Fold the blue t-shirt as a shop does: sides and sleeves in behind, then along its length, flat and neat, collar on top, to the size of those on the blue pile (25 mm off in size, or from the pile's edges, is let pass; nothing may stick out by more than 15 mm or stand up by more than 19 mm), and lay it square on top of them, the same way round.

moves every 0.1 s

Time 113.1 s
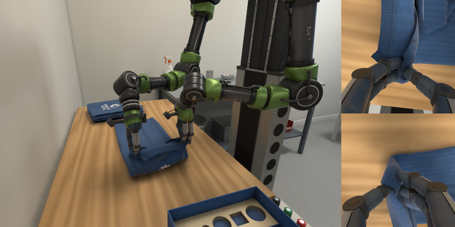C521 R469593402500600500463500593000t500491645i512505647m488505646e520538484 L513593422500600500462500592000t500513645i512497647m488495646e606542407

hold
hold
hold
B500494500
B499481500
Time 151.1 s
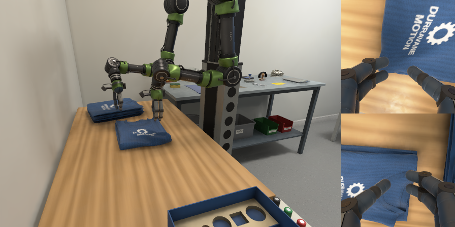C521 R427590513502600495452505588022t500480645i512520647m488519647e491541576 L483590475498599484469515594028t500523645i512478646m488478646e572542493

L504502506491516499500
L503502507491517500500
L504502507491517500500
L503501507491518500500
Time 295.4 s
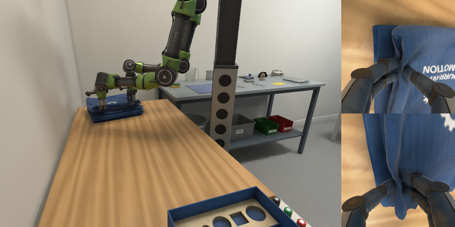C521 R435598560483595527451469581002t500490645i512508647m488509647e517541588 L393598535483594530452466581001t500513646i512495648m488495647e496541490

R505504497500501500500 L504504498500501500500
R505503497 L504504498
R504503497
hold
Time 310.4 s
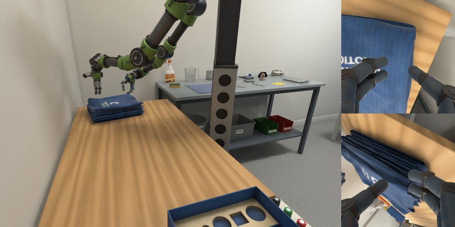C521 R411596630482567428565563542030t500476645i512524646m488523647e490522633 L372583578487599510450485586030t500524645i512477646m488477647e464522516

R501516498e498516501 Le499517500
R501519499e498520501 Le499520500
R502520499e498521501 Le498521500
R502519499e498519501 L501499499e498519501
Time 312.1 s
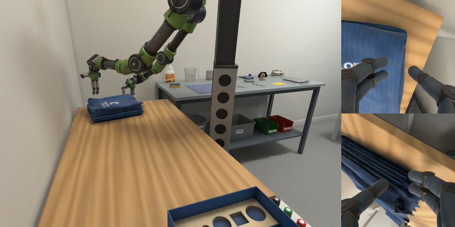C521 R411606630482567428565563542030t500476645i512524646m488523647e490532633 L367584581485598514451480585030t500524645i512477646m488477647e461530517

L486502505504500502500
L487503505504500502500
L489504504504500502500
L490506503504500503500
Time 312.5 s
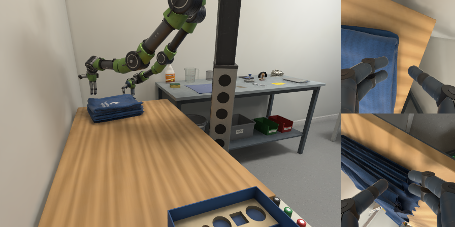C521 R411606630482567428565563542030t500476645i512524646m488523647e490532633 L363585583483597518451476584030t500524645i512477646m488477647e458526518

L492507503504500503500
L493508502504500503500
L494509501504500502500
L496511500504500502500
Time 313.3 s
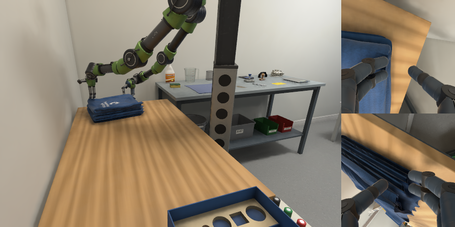C521 R411606630482567428565563542030t500476645i512524646m488523647e490533633 L359592585478594525452467582030t500524645i512477646m488477647e455524518

L501513498504500502500
L501513498504500502500
L501512498
L502511498503500502500
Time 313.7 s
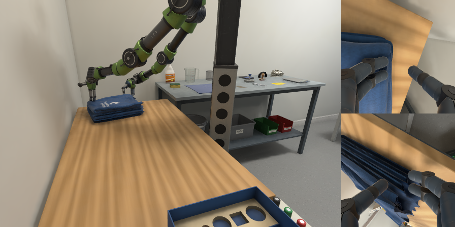C521 R411606630482567428565563542030t500476645i512524646m488523647e490533633 L359597585477593529453463580030t500524645i512477646m488477647e454523518

L502509498
L503506498502500501500
L502503498
hold
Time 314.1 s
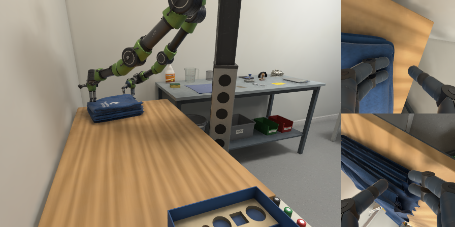C521 R411606630482567428565563542030t500476645i512524646m488523647e490532633 L359599585475592531453461579029t500524645i512478646m488478646e453522518

Li500499501m500499500
Li500498501
Lm500498500
Li500497501m500498501
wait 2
L503500499
Li500497501
L503498499i500496502
L502495498
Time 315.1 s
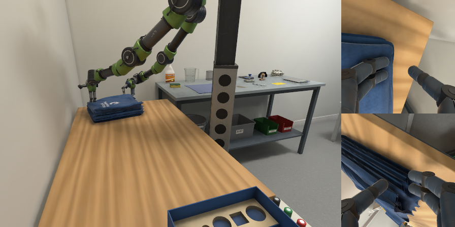C521 R411606630482567428565563542030t500476645i512524646m488523647e490532633 L359599585475592531453461579030t500524645i512477647m488477647e453521518

L503491498
L503489498
L503488498i500497500
L504486499
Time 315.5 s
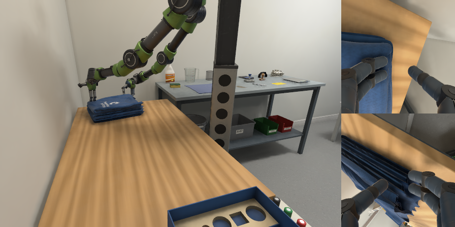C521 R411606630482567428565563542030t500476645i512524646m488523647e490532633 L359596585475592531453461579031t500524645i512475648m488476647e455524517

L504485501i500499500m500501500
L506484502i500502499
L508484503
L511485504
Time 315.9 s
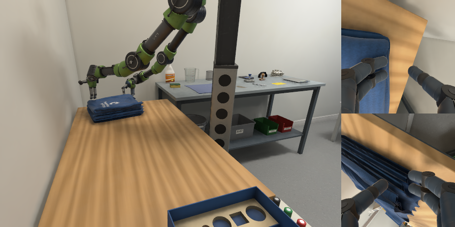C521 R411606630482567428565563542030t500476645i512524646m488523647e490532633 L360592585475592531453461579031t500524645i512476647m488477647e458527516

L514488505
L516490506
L517493507
L519495508
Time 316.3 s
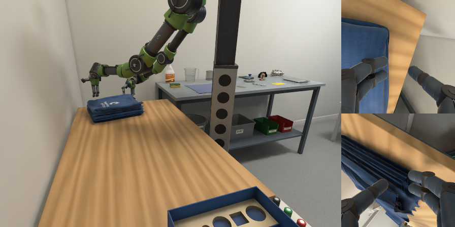C521 R411606630482567428565563542030t500476645i512524646m488523647e490532633 L365589588475592531453461579030t500524645i512476647m488477647e462531516

L520497509
L521499510
L519500509
L517502508
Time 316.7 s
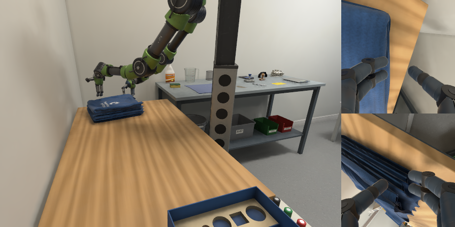C521 R411606630482567428565563542030t500476645i512524646m488523647e490532633 L370589591475592531453461579030t500524645i512476647m488477647e467534516

L514501506
hold
hold
hold
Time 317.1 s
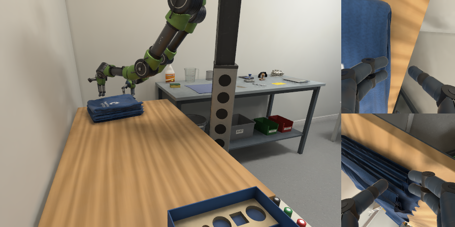C521 R411606630482567428565563542030t500476645i512524646m488523647e490532633 L373590592475592531453461579030t500524645i512476647m488477647e469536516

hold
L502499501500500499500
L503500502
L503501503500501498500
L504502503499501497500
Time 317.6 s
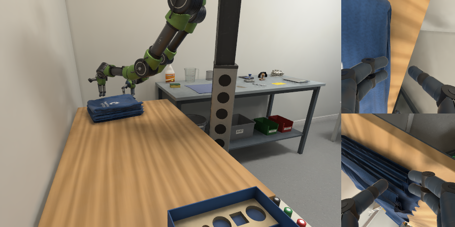C521 R411606630482567428565563542030t500476645i512524646m488523647e490532633 L374590593477592531453462580030t500524645i512476647m488477647e469535517

L503504503499501496500
L503507503499501496500
L503511502499501496500
L502512502499502496500
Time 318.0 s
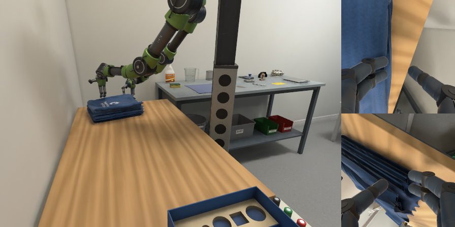C521 R411606630482567428565563542030t500476645i512524646m488523647e490532633 L374593594481594530452465581030t500524645i512476647m488477647e467533518

L502514501499502496500
L501515500499501496500
L501514499499501496500
L501512498
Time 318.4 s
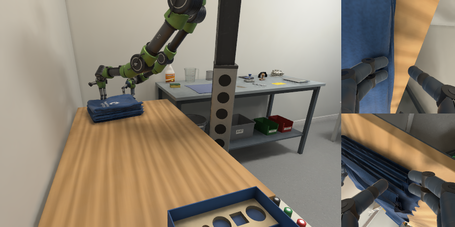C521 R411606630482567428565563542030t500476645i512524646m488523647e490532633 L374598595486595529452468582030t500524645i512477647m488477647e463530520

L501508498
hold
hold
L502499498
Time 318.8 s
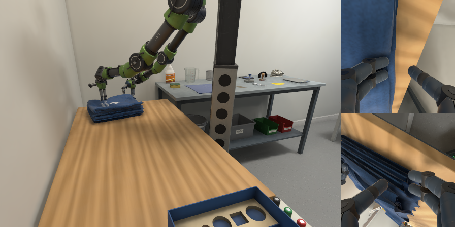C521 R411606630482567428565563542030t500476645i512524646m488523647e490532633 L374599595487595529452469582029t500524645i512478646m488478647e462529521

L502493498m500499500
L502485499
L503479500
L506476502i500499501
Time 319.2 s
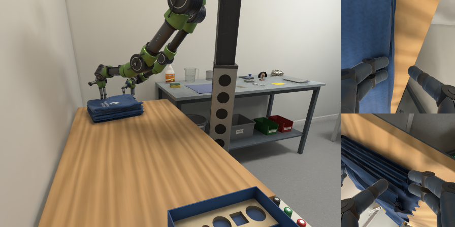C521 R411606630482567428565563542030t500476645i512524646m488523647e490532633 L375595595487595529452469582030t500524645i512477646m488477647e463530520

L512479505
L518483508
L523490511
L526494514
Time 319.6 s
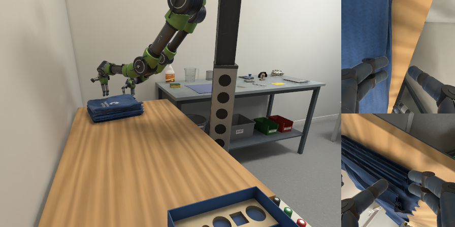C521 R411606630482567428565563542030t500476645i512524646m488523647e490532633 L380591598487595529452468582030t500524645i512477647m488477647e467533519

L526500513i500500499
L524504513
L518510508
L513514506
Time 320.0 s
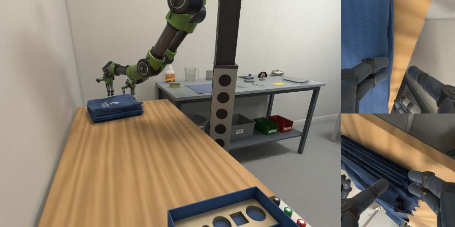C521 R411606630482567428565563542030t500476645i512524646m488523647e490532633 L386592602487595529452469582030t500524645i512477646m488477647e472536520

L507517502
L504517500
L502515499
L501512499500500500500
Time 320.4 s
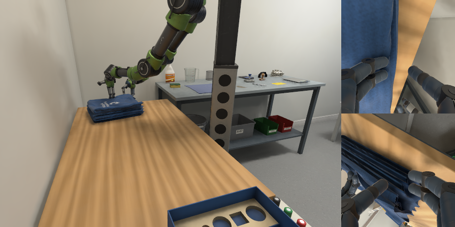C521 R411606630482567428565563542030t500476645i512524646m488523647e490532633 L387598602487595529452469582030t500524645i512477646m488477647e472536520

hold
L501504499
Li500500501
L501500499
L501495499i500499501
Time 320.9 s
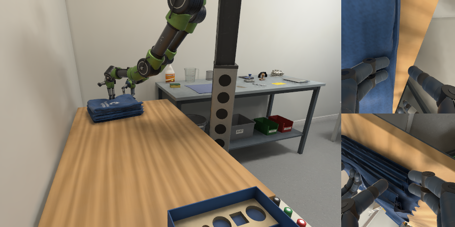C521 R411606630482567428565563542030t500476645i512524646m488523647e490532633 L387599602487595528452469582029t500524645i512479646m488477647e472535521

L501490499i500498501
L501486499
L502484499i500498501
L504483499i500499500
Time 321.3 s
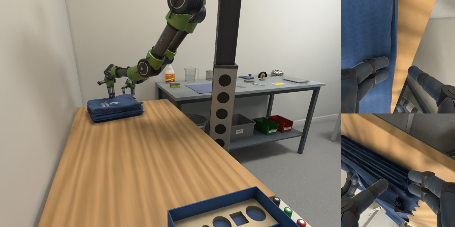C521 R411606630482567428565563542030t500476645i512524646m488523647e490532633 L387596602487595528452469582030t500524645i512477647m488477647e472536520

L506482500
L509483501
L512485503
L515488504
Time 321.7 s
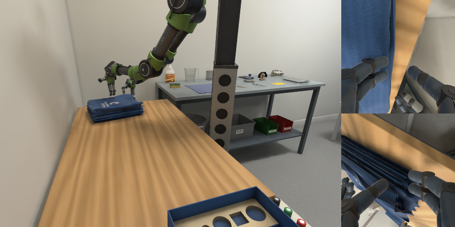C521 R411606630482567428565563542030t500476645i512524646m488523647e490532633 L389591603487595529452469582030t500524645i512477647m488477647e474537520

L517491505
L517495505
L516497504
hold
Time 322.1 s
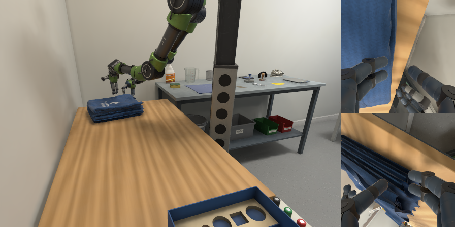C521 R411606630482567428565563542030t500476645i512524646m488523647e490532633 L394589605487595528452469582030t500524645i512477647m488477647e477539519

hold
L503500499
L502500499
hold
hold
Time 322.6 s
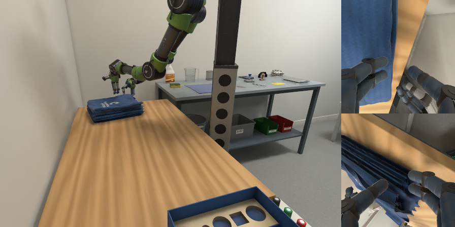C521 R411606630482567428565563542030t500476645i512524646m488523647e490532633 L396589605487595528452469582030t500524645i512477647m488477647e478540519

hold
hold
L501499498
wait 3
R502498500 L504499501
R504498502 L507499504
R507498506 L510501507
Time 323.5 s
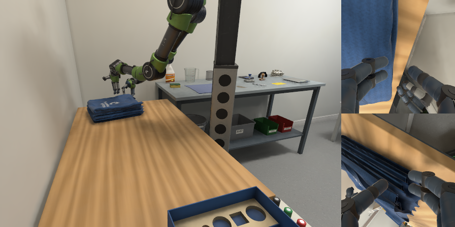C521 R411606630482567428565563542030t500476645i512524646m488523647e490532633 L396589606487595528452469582030t500524645i512477647m488477647e479540519

R510498510 L511502508
R512498513 L510505508
R514498515 L509508507
R515498516 L507511505
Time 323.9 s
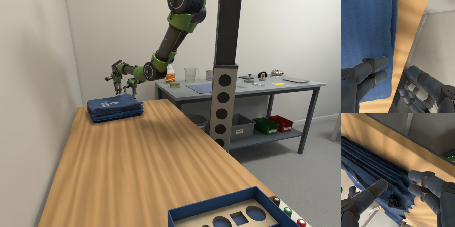C521 R414606634482566428565563542030t500476645i512524646m488523647e491532635 L399591608487595528452469582030t500524645i512477647m488477647e480540520

R515499517 L506513503
R514498516 L504515501
R513498514 L503516500
R511498511 L502515500
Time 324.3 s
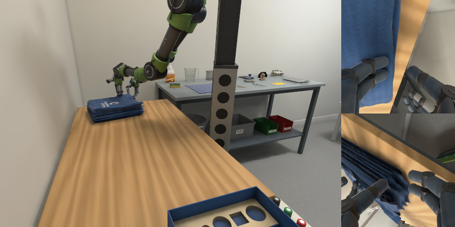C521 R418606640482566428565563541030t500476645i512524646m488523647e492530639 L401596609487595528452469582030t500524645i512477647m488477647e480540521

R508498508 L502513499
hold
hold
R503498499 L501502499
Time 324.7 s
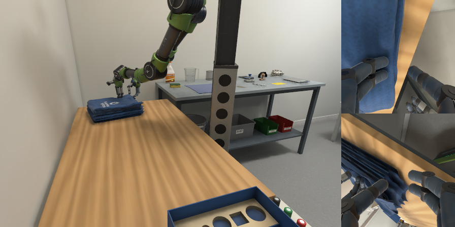C521 R420606642482566428565563542030t500476645i512524646m488523647e491528641 L401599610487595529452469582030t500524645i512477647m488477647e480540521

L501499499
L501492499
L501485499
L503479500
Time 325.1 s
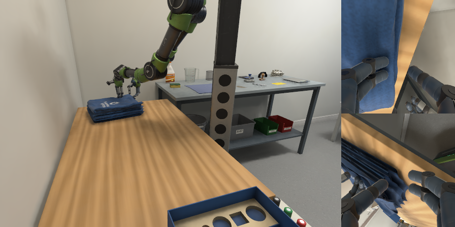C521 R420606642482567428565563542030t500476645i512524646m488523647e492529641 L401597610487595528452469582030t500524645i512477647m488477647e480540521

L505477501
L510479504
L515484507
L520490511
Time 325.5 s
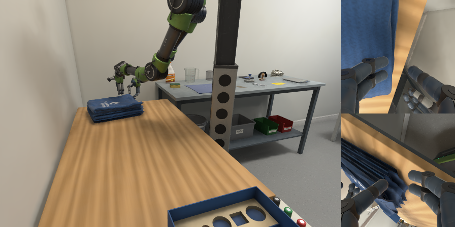C521 R420606642482567428565563542030t500476645i512524646m488523647e492529641 L403591611487595528452469582030t500524645i512477647m488477647e482541521

L523495512
L524500512
L522505511
L517510508
